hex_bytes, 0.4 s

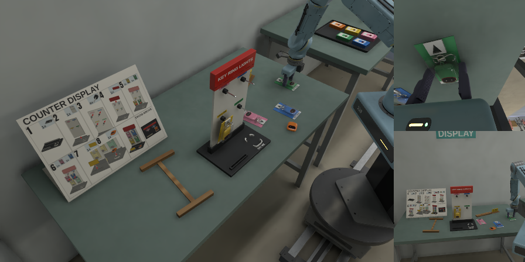R 449 833 1202, 1 100 0, 66 0 75, 49. Base. Camera 850, 0 70 71, 100 0 0

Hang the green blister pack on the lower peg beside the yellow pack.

7FA7FB7538008008005D8800800800
